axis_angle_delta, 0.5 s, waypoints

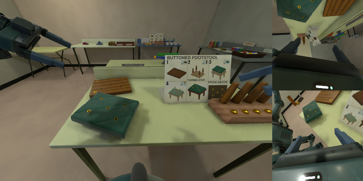R 329 -300 1089, 27 76 -58, 87 -46 -20, 110. L 458 275 1126, 40 -72 -57, 91 23 35, 110. Base. Camera 118 3 1203, 82 2 -57, 3 -100 0

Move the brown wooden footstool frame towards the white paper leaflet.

right position: 0.0 0.0 0.0
left position: 0.0 0.0 0.0
base: 5.1 5.5 2.1
